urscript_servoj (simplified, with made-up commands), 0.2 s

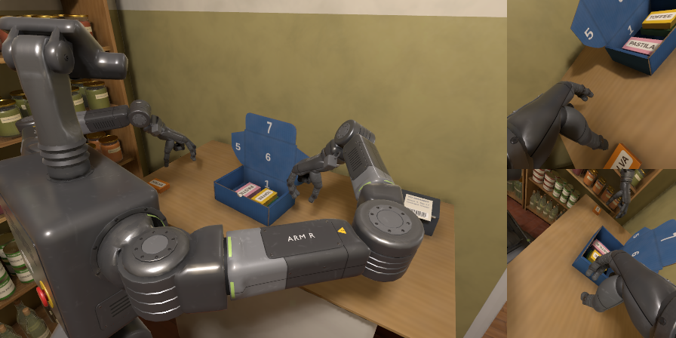R joints 96 43 -84 80 123 -80 -62, 503 -166 1004, 0 0 -100, -14 99 0, 32, tips 15 23 124, 24 70 125, 6 70 125, -10 41 66, -21 39 60. L joints 70 81 -61 121 74 -62 26, 440 330 968, 1 0 -100, -96 27 -1, 88, tips 15 5 125, 24 -98 126, 6 -98 125, -10 -40 66, -21 -39 59. Torso joints 268. Base. Camera -101 -500 1469, 66 57 -49, 66 -75 1
right: servoj([1.6732, 0.7532, -1.4682, 1.3963, 2.1436, -1.3883, -1.0771])
right: rq_move(171)
right: set_thumb([0.015, 0.023, 0.124])
right: set_index([0.024, 0.070, 0.125])
right: set_middle([0.006, 0.070, 0.125])
right: set_ring([-0.010, 0.041, 0.066])
right: set_little([-0.021, 0.039, 0.060])
left: servoj([1.2200, 1.4150, -1.0642, 2.1043, 1.2987, -1.0890, 0.4479])
left: rq_move(21)
left: set_thumb([0.015, 0.005, 0.125])
left: set_index([0.024, -0.098, 0.126])
left: set_middle([0.006, -0.098, 0.125])
left: set_ring([-0.010, -0.040, 0.066])
left: set_little([-0.021, -0.039, 0.059])
set_torso([0.268])
set_base([0.000, 0.000, 0.0000])

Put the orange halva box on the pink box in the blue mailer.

right: servoj([1.6729, 0.7510, -1.4687, 1.3928, 2.1432, -1.3892, -1.0786])
right: rq_move(170)
left: servoj([1.1483, 1.6083, -1.0920, 2.3018, 1.1168, -1.0911, 0.8464])
left: rq_move(20)
left: set_middle([0.006, -0.099, 0.125])
left: set_ring([-0.010, -0.041, 0.065])
set_base([0.000, 0.000, 0.0001])
